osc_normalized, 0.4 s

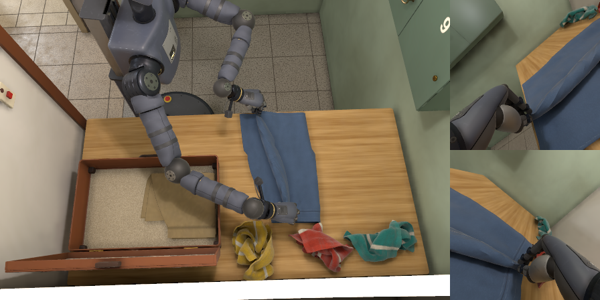R 650 -536 54, 22 4 -97, 96 15 23, 0, tips 15 38 125, 22 52 126, 7 55 127, -12 47 122, -27 48 110. L 485 -129 70, 23 3 -97, -97 -13 -23, 0, tips 15 -39 125, 22 -53 127, 4 -50 125, -12 -47 122, -28 -49 109. Base. Camera 471 -814 1402, -7 35 -94, 99 14 -2

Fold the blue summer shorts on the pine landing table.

[-0.006, -0.011, -0.028, 0.000, -0.046, 0.000, 1.00, 0.000, 0.000, 0.000, 0.000, 0.000, 0.000, 0.000, 0.000, 0.000, 0.000, 0.000, 0.000, 0.000, 0.000, 0.000, -0.083, -0.014, -0.087, 0.005, -0.032, 0.000, 1.00, 0.000, 0.000, 0.000, 0.000, 0.000, 0.000, 0.000, 0.000, 0.000, 0.000, 0.000, 0.000, 0.000, 0.000, 0.000, 0.000, 0.000, 0.000]
